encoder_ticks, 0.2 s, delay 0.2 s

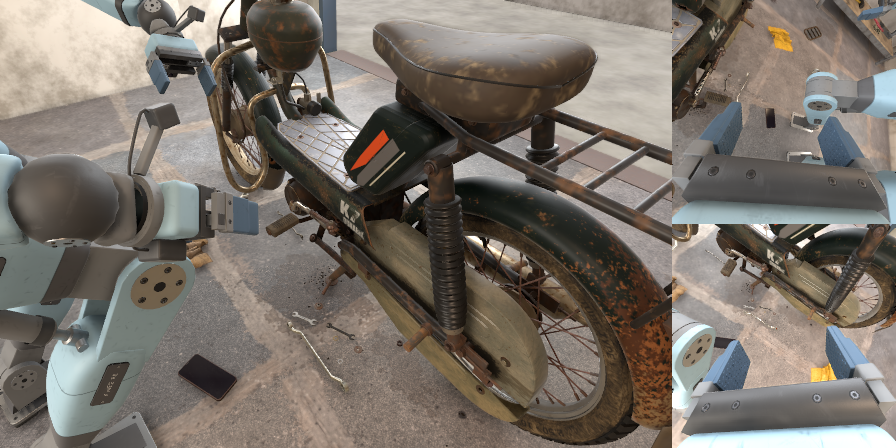R joints -45 -6 26 122 54 -43 96, 244 -399 675, 74 13 -65, 45 -83 34, 94. L joints 44 32 -88 89 110 -38 124, 452 36 673, -19 -79 -58, -94 -1 33, 94. Torso joints 276. Camera 81 -775 986, 54 55 -64, 71 -71 -1
1534,1980,2341,3438,2667,1558,3145,94,2553,2418,1052,3056,3303,1619,3458,94,276

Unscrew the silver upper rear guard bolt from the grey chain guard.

1533,1980,2343,3445,2664,1554,3150,94,2593,2443,1042,3121,3284,1620,3526,94,235
